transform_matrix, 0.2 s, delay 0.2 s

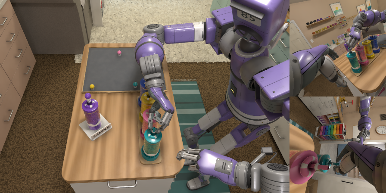R 464 163 199, 51 54 -67, -69 72 6, 7, tips 15 32 124, 15 62 125, 6 44 71, -10 40 65. L 381 321 224, 21 -36 -91, -80 47 -37, 85, tips 15 4 124, 24 -97 125, 7 -97 125, -10 -40 66. Base. Camera 622 542 849, -18 -62 -76, -97 23 5
right matrix: -0.519 -0.687 0.509 0.464 -0.430 0.724 0.539 0.163 -0.739 0.060 -0.671 0.199; gripper: 0.007; thumb: 0.015 0.032 0.124; index: 0.015 0.062 0.125; middle: 0.006 0.044 0.071; ring: -0.010 0.040 0.065
left matrix: -0.560 -0.801 0.213 0.381 -0.806 0.467 -0.363 0.321 0.191 -0.375 -0.907 0.224; gripper: 0.085; thumb: 0.015 0.004 0.124; index: 0.024 -0.097 0.125; middle: 0.007 -0.097 0.125; ring: -0.010 -0.040 0.066
base: 0.000 0.000 0.000

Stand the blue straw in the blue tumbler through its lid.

right matrix: -0.628 -0.602 0.492 0.464 -0.345 0.783 0.517 0.138 -0.697 0.155 -0.700 0.233; gripper: 0.006; index: 0.015 0.063 0.126; middle: 0.007 0.044 0.074
left matrix: -0.560 -0.801 0.213 0.381 -0.806 0.467 -0.363 0.322 0.191 -0.375 -0.907 0.224
